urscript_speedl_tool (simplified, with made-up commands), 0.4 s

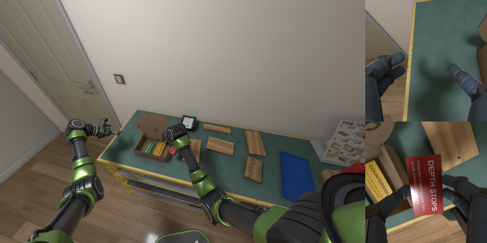R -51 705 470, 16 98 11, 85 -8 -52, 45, tips 0 -31 145, 12 31 146, -12 31 146. L -464 670 587, 7 69 72, 93 22 -29, 65, tips 0 42 145, 12 -41 146, -12 -41 147. Base. Camera 840, 0 71 70, 100 0 0

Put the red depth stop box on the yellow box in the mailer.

right: speedl(in_tool([-0.018, -0.247, 0.004, 0.09, 0.05, -0.49]), a=5)
right: rq_move(195)
right: set_thumb([0.000, 0.000, 0.000])
right: set_index([0.000, 0.000, 0.000])
right: set_middle([0.000, 0.000, 0.000])
left: speedl(in_tool([0.000, 0.000, 0.000, 0.00, 0.00, 0.00]), a=5)
left: rq_move(122)
left: set_thumb([0.000, 0.000, 0.000])
left: set_index([0.000, 0.000, 0.000])
left: set_middle([0.000, 0.000, 0.000])
set_base([0.000, 0.000, 0.000])
